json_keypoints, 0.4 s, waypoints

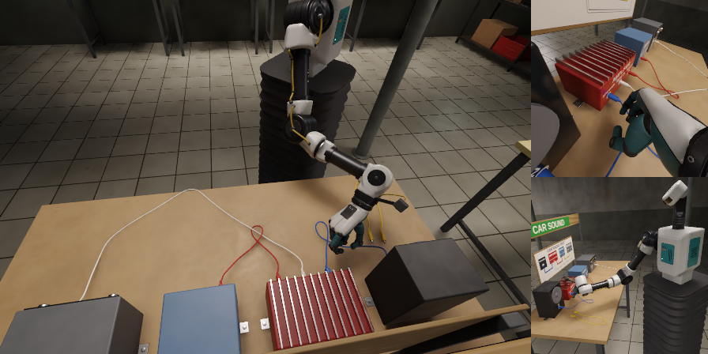R 438 -561 64, 36 -25 -90, -57 -82 1, 12, tips 17 28 106, 17 67 108, 6 43 74, -10 41 66, -21 39 60. Base. Camera 414 -966 716, -37 56 -74, 81 58 3
{"arm": {"points": [394.9, -530.6, 171.8, 446.9, -547.4, 63.7, 428.5, -574.1, 63.9], "thumb": [16.9, 27.6, 105.9], "index": [17.5, 66.6, 107.9], "middle": [6.1, 43.5, 74.2], "ring": [-9.9, 40.5, 65.8], "little": [-21.5, 38.8, 59.7]}, "base": [0.0, 0.0, 0.000]}

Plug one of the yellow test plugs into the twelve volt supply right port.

{"arm": {"points": [398.3, -537.1, 167.3, 450.7, -552.6, 59.2, 432.5, -579.6, 59.2], "thumb": [17.0, 27.6, 105.9], "index": [17.5, 66.4, 107.9], "middle": [6.1, 43.5, 74.0], "ring": [-9.9, 40.6, 65.5], "little": [-21.3, 38.8, 59.8]}, "base": [-1.9, 1.6, 0.012]}
